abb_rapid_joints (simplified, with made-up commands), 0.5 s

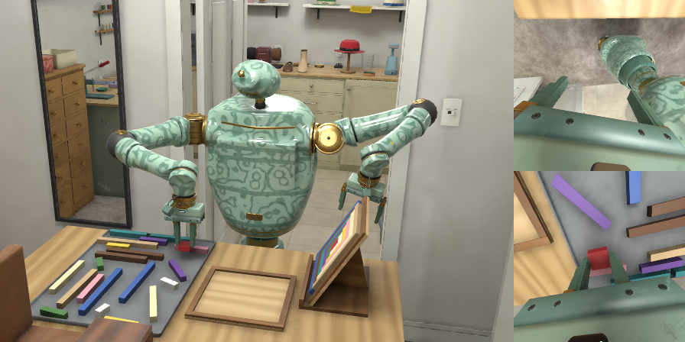R joints 102 34 -97 101 122 -101 98, 496 -136 62, 0 0 -100, 0 -100 0, 34. L joints 30 112 -27 138 142 -91 47, 259 361 111, -22 -15 -96, -21 -96 19, 110. Torso joints 276. Base. Camera 1891 366 806, -92 -19 -33, -21 98 2
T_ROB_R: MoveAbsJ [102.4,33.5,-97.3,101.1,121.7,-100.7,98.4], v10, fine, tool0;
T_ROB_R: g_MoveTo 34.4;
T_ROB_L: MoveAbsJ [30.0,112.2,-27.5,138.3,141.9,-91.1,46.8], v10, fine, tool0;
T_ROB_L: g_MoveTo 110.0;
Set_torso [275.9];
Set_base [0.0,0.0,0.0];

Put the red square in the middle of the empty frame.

T_ROB_R: MoveAbsJ [104.2,33.2,-97.3,100.5,124.6,-102.3,98.6], v30, fine, tool0;
T_ROB_R: g_MoveTo 26.7;
